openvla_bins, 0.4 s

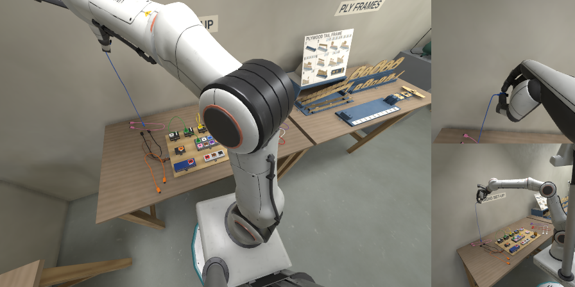R -406 -379 544, -45 23 86, -6 -97 23, 0, tips 24 52 154, 27 81 156, 9 64 89, -14 61 79, -31 59 72. Base. Camera 714, 0 -58 -81

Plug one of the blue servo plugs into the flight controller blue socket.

128 128 128 128 128 128 1 128 128 128 128 128 128 128 128 128 128 128 128 128 128 128 128 128 128
